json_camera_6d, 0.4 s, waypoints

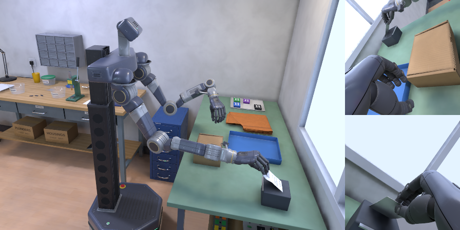R 405 240 1134, 71 70 6, 64 -60 -48, 0, tips 15 41 124, 22 53 125, 4 53 125, -12 50 121, -28 50 110. L 262 31 1590, 2 98 22, -26 -21 94, 34, tips 15 -22 125, 21 -71 126, 4 -71 125, -12 -72 122, -27 -75 109. Base. Camera 816, 3 -91 -41
{"right": {"position": [0.405, 0.240, 1.134], "rotation": [0.301, -0.383, 0.873, 0.639, -0.599, -0.483], "gripper": 0.000, "thumb": [0.015, 0.041, 0.124], "index": [0.022, 0.053, 0.125], "middle": [0.004, 0.053, 0.125], "ring": [-0.012, 0.050, 0.121], "little": [-0.028, 0.050, 0.110]}, "left": {"position": [0.262, 0.031, 1.590], "rotation": [-0.967, 0.075, -0.245, -0.255, -0.205, 0.945], "gripper": 0.034, "thumb": [0.015, -0.022, 0.125], "index": [0.021, -0.071, 0.126], "middle": [0.004, -0.071, 0.125], "ring": [-0.012, -0.072, 0.122], "little": [-0.027, -0.075, 0.109]}, "base": [0.000, 0.000, 0.000]}

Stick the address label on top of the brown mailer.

{"right": {"position": [0.395, 0.191, 1.146], "rotation": [0.297, -0.384, 0.874, 0.640, -0.600, -0.480], "gripper": 0.000, "thumb": [0.015, 0.046, 0.123], "index": [0.020, 0.050, 0.124], "middle": [0.004, 0.052, 0.124], "ring": [-0.012, 0.050, 0.121], "little": [-0.028, 0.050, 0.110]}, "left": {"position": [0.262, 0.031, 1.590], "rotation": [-0.966, 0.075, -0.247, -0.257, -0.207, 0.944], "gripper": 0.034, "thumb": [0.015, -0.022, 0.124], "index": [0.021, -0.071, 0.126], "middle": [0.004, -0.071, 0.125], "ring": [-0.012, -0.073, 0.121], "little": [-0.027, -0.075, 0.109]}, "base": [0.000, 0.000, 0.000]}
